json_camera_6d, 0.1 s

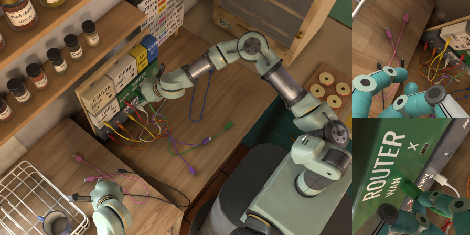R -140 -96 1337, -54 4 84, 55 78 31, 25, tips 0 28 99, 7 16 146, -6 16 145. L -224 203 1051, -30 -18 94, -32 -91 -27, 20, tips 0 -27 100, 12 -7 146, -11 -7 146. Base. Camera 1333, 2 -45 -89
{"right": {"position": [-0.140, -0.096, 1.337], "rotation": [0.640, -0.628, 0.442, 0.547, 0.777, 0.312], "gripper": 0.025, "thumb": [0.000, 0.028, 0.099], "index": [0.007, 0.016, 0.146], "middle": [-0.006, 0.016, 0.145]}, "left": {"position": [-0.224, 0.203, 1.051], "rotation": [-0.900, 0.381, -0.213, -0.320, -0.908, -0.271], "gripper": 0.020, "thumb": [0.000, -0.027, 0.100], "index": [0.012, -0.007, 0.146], "middle": [-0.011, -0.007, 0.146]}, "base": [0.000, 0.000, 0.000]}

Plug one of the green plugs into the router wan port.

{"right": {"position": [-0.137, -0.092, 1.339], "rotation": [0.639, -0.628, 0.445, 0.539, 0.778, 0.323], "gripper": 0.016, "thumb": [0.000, 0.028, 0.100], "index": [-0.004, 0.009, 0.140], "middle": [0.002, 0.010, 0.141]}, "left": {"position": [-0.224, 0.203, 1.051], "rotation": [-0.900, 0.381, -0.214, -0.320, -0.907, -0.272], "gripper": 0.021, "thumb": [0.000, -0.027, 0.101], "index": [0.012, -0.008, 0.146], "middle": [-0.011, -0.007, 0.146]}, "base": [0.000, 0.000, 0.000]}
